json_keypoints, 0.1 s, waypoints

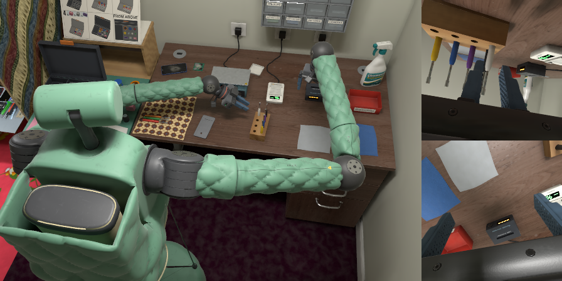R 723 -650 429, 0 0 -100, 21 98 0, 110. L 737 -362 263, 0 -82 -57, 100 0 -1, 23. Base. Camera -483 -491 1673, 57 15 -81, 19 -98 -5
{"right": {"points": [723.5, -649.9, 549.4, 709.8, -713.2, 429.3, 737.2, -586.1, 429.5]}, "left": {"points": [737.0, -263.9, 331.4, 758.3, -362.2, 262.6, 715.6, -362.4, 262.8]}, "base": [0.0, 0.0, 0.000]}

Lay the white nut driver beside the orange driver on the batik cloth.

{"right": {"points": [723.3, -649.5, 549.3, 710.3, -713.2, 429.2, 736.6, -585.9, 429.3]}, "left": {"points": [737.3, -294.9, 317.2, 759.0, -392.6, 247.6, 716.3, -392.8, 247.8]}, "base": [0.0, 0.1, 0.000]}
